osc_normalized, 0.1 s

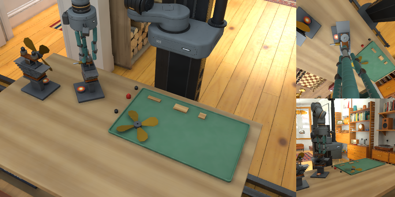R 434 -206 207, -1 0 -100, -100 9 1, 35. Base. Camera 1233 449 899, -67 -32 -67, -45 89 3

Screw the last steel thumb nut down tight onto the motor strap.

[0.000, 0.000, 0.000, 0.009, -0.002, 0.316, 0.46, 0.000, 0.000, 0.000]
